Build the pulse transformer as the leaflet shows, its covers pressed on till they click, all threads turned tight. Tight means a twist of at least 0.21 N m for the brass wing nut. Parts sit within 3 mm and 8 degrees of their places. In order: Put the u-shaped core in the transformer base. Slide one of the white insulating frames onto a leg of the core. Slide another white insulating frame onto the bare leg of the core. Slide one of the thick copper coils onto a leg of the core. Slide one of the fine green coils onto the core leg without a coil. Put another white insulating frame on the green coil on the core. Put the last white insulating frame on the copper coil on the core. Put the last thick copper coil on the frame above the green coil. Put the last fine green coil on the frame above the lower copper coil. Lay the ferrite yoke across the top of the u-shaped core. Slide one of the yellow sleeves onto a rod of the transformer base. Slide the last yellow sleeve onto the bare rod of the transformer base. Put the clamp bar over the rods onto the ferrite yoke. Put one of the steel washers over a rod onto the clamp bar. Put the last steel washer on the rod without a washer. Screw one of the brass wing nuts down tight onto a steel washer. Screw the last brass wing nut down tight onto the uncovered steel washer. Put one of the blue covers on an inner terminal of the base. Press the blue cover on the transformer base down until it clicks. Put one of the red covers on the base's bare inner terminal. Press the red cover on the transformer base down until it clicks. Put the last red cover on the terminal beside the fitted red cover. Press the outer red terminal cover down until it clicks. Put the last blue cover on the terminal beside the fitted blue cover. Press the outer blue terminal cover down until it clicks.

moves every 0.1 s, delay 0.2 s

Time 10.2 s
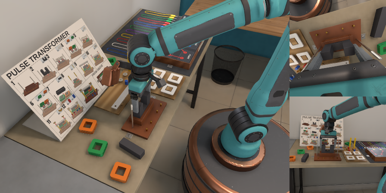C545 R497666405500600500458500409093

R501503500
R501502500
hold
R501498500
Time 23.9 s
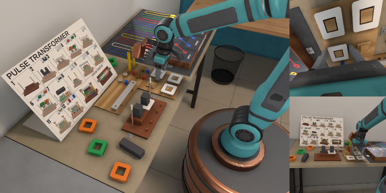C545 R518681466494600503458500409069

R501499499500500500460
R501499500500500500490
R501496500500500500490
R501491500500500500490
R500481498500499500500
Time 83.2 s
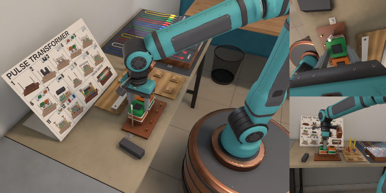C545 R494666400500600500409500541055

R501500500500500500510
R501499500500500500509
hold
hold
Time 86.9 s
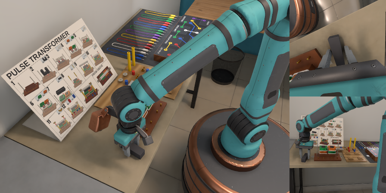C545 R488683364500600500443500418042

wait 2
R501499501500500500460
R501499501500500500460
R501499500500500500460
R501499500500500500490
R501498500500500500490
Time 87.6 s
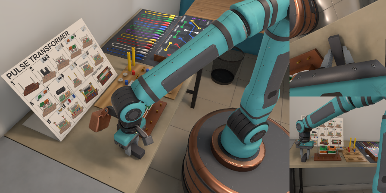C545 R488683365500600500443500418028

R501493500500500500490
R502485501
R506472503500504501500
R512461505499509501500
R522451508499517501500
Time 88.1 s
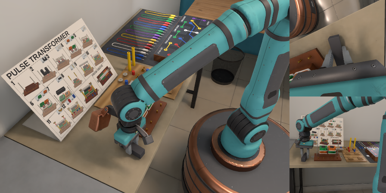C545 R489681364501600500443501418028

R531447512500524500500
R537447518500530500500
R538452523500535500500
R530460532500540500500
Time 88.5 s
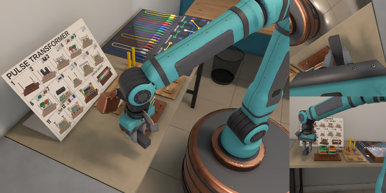C545 R496666367500600500428499431028

R518469541500543499500
R502479553500546499500
R490487561500548499500
R484495563501547500500
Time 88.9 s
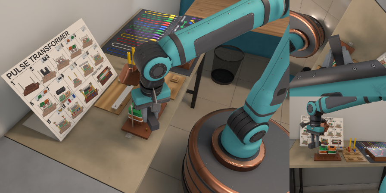C545 R504654378499600499405499470028

R483501561501544500500
R486510550501536500500
R489516538501527500500
R493519523501517500500
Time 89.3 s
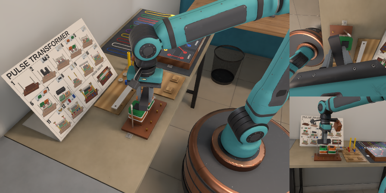C545 R499653398500600499402500521028

R497518512
R499512505
R500505502500501500500
hold
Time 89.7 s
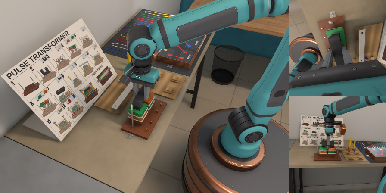C545 R497659405500600500408500540028

hold
R501498500
hold
R501498499
R500499498500502500500
R500501498
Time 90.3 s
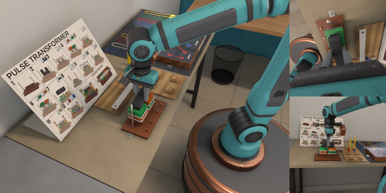C545 R497660406500600500408500540028

R500502499
R501502499
hold
hold
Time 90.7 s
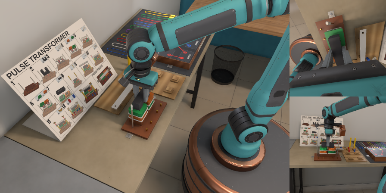C545 R496661405500600500409500542028

hold
R501499500500500500510
R501499500500500500508
hold
hold
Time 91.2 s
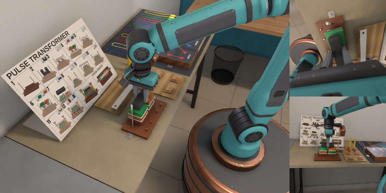C545 R496661405500600500409500542031

R501498501
R501493501
R501486500
R501473500
R500462502
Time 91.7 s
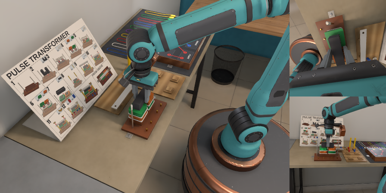C545 R496661405500600500409500542036

R499456510
R497457519
R494467534
R491478547
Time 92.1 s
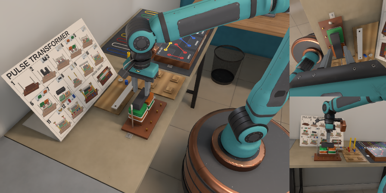C545 R496651406500600500409500542036

R489489558
R488495564
R487499567
R487500568
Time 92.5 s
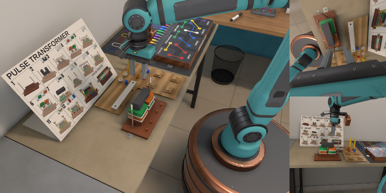C545 R493642419500600500409500542036

R487500569
R487500569
R487500569
R487502568
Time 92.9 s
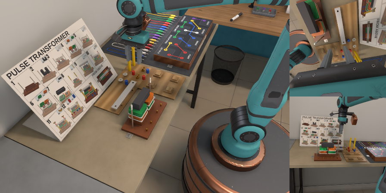C545 R488642441500600499409500542036

R488506564
R489512557
R492519544
R495525531
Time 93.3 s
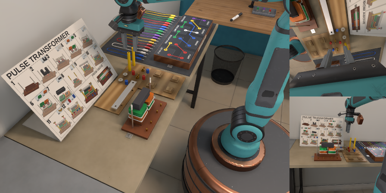C545 R484643463500600499409500542036

R498524518
R499521508
hold
R501505500
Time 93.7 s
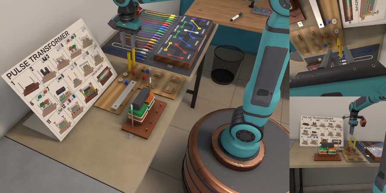C545 R481650476500600499409500542036

R501501499
hold
R501499499
hold
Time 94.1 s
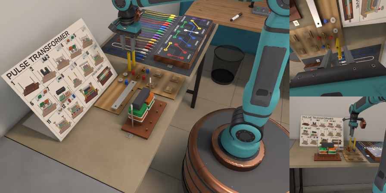C545 R481653476500600500409500542036

hold
hold
R501498498
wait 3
R501503499500500500492
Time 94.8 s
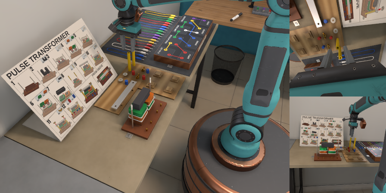C545 R481653476500600500409500542036

R501508499
R501516499
R501521499
R501520499
R501516500
